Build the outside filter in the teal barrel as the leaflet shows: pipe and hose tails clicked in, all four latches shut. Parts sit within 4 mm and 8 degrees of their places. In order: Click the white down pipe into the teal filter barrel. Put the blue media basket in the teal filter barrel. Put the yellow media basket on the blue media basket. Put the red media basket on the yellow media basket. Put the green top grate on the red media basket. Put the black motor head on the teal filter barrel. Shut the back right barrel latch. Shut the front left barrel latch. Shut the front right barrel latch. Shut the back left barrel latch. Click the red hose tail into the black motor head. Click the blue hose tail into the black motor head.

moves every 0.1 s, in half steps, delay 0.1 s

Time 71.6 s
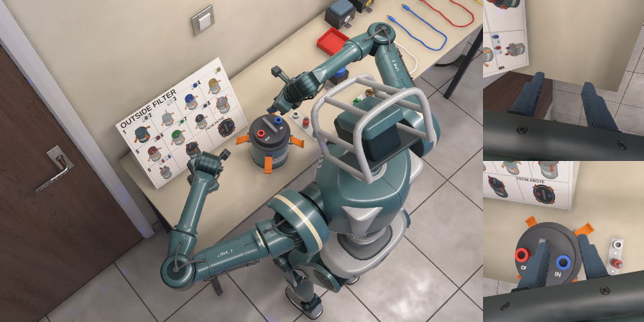C564 R510853474455587521545501589042e596815504 L453864406480597514548522415050e446817326

R516548566500436512500e598524495 L600506541496516472500e484510569
R513572555502444516500e575536488 L604512544497516470500e487516575
R508594537502456516500e547544489 L604526544498516464500e494524566
R505604521502468512500 L602544541502516459500
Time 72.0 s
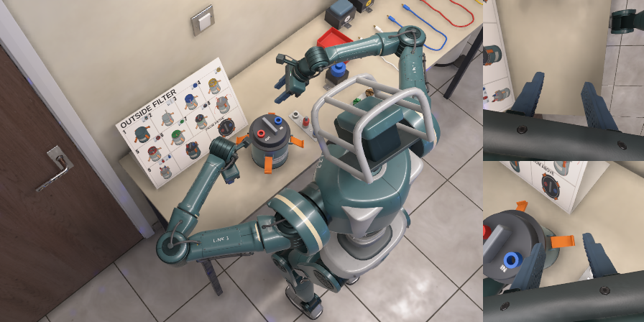C564 R514863489444583497500503600050e618821503 L475865415501599511541510409050e442819342

R501604508504478510500 L588564535505516455500
R500604500503484508500 L573582527509516452500
R499588496501490506500 L551592518513512451500
R500562498501494506500 L532596511513510455500
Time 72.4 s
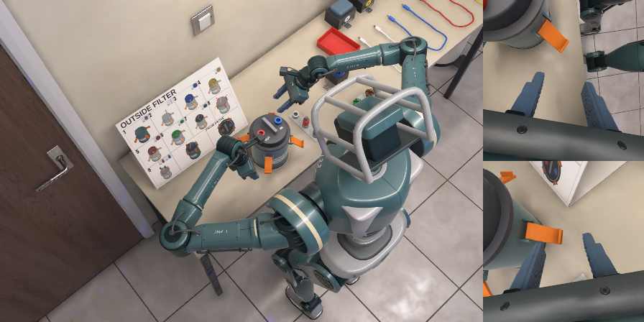C564 R514886492440579488481501598050e621831501 L495878422534593511532500405050e443829349

R500534498501496504500 L515584506511506466500
L508564501508504474500
L502538500506502485500
hold
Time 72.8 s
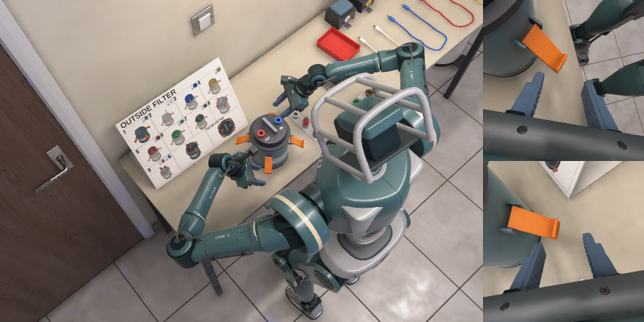C564 R514895492438577486477500597050e621835500 L500895424559579515526499404050e446840345

hold
R500500502
hold
R496506499 L504504501
